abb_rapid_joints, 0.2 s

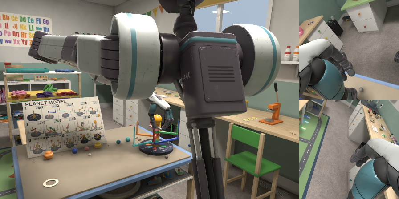R joints 98 54 -62 82 -116 70 -155, 883 -410 352, 1 0 -100, 100 0 1, 119, tips 21 -14 152, 30 130 154, 6 130 155. L joints 118 36 -112 126 107 -42 -41, 424 -43 194, 0 2 -100, 47 88 2, 27, tips 21 -34 153, 34 -81 154, 9 -81 154. Torso joints 485. Camera -546 316 536, 94 -29 -20, -29 -96 3
T_ROB_R: MoveAbsJ [97.7,53.6,-62.0,81.6,-116.5,70.4,-154.9], vmax, fine, tool0;
T_ROB_R: g_MoveTo 119.0;
T_ROB_R: Set_thumb [21.3,-13.6,151.9];
T_ROB_R: Set_index [29.9,129.6,153.6];
T_ROB_R: Set_middle [5.8,130.3,154.5];
T_ROB_L: MoveAbsJ [118.0,35.6,-112.0,125.6,107.4,-42.3,-41.5], vmax, fine, tool0;
T_ROB_L: g_MoveTo 26.9;
T_ROB_L: Set_thumb [21.2,-34.0,153.2];
T_ROB_L: Set_index [33.9,-81.2,154.5];
T_ROB_L: Set_middle [8.8,-81.3,154.1];
Set_torso [484.8];

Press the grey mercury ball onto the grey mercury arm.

T_ROB_R: MoveAbsJ [97.6,53.6,-62.1,81.6,-116.6,70.3,-154.8], vmax, fine, tool0;
T_ROB_R: Set_thumb [21.2,-13.5,151.9];
T_ROB_R: Set_index [30.0,129.5,153.6];
T_ROB_R: Set_middle [5.7,130.2,154.5];
T_ROB_L: MoveAbsJ [119.5,34.2,-118.4,128.3,90.6,-31.8,-17.2], vmax, fine, tool0;
T_ROB_L: g_MoveTo 27.0;
T_ROB_L: Set_thumb [21.0,-34.0,153.2];
T_ROB_L: Set_index [34.0,-80.9,154.4];
T_ROB_L: Set_middle [8.8,-82.1,154.1];
Set_torso [485.7];
